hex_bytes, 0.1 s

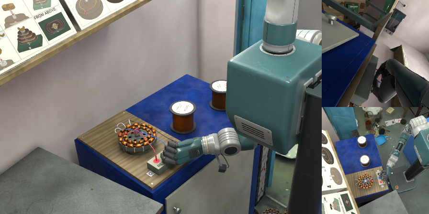R -41 922 1096, -80 17 57, -58 -3 -81, 0, tips 18 39 106, 19 54 107, 7 45 63, -10 43 56, -22 41 51. Base. Camera 969, -3 56 83, 100 5 0

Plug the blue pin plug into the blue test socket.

800800800800800800FFB8008008007FF7F27FC800800800800800800800800800800800800
